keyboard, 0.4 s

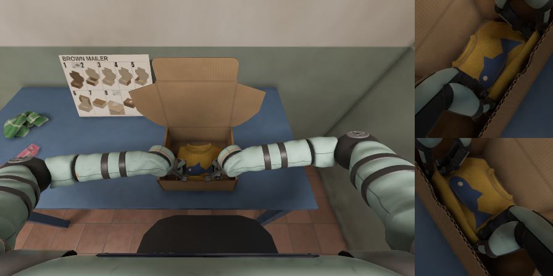R 38 634 252, 0 95 -33, -25 32 91, 1, tips 13 29 106, 18 43 105, 3 42 106. L -101 635 252, 0 95 -32, -27 -31 -91, 0, tips 17 -36 104, 17 -50 105, 3 -39 104. Base. Head 0 54. Camera 705, 0 82 57, 100 0 0

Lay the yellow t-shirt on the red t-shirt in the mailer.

R> r1 w2 x1 thumb -5 -37 22 index 3 29 14 middle -1 24 9 L> r1 w1 thumb -5 35 19 index 1 -22 11 middle -1 -21 6
